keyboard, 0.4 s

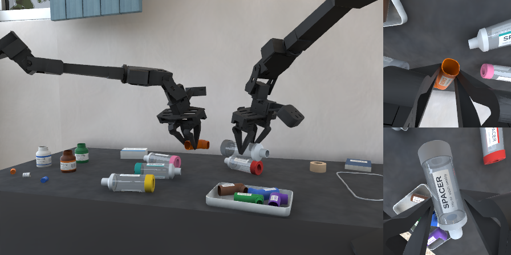R 144 153 789, -14 96 22, 70 -6 71, 42. L 2 156 860, 35 89 30, -73 6 68, 22. Camera 1060, 0 12 99, 100 -1 0

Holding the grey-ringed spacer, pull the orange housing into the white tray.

R> d4 f6 w11 i3 q8 l1 x10 L> a1 f2 x10
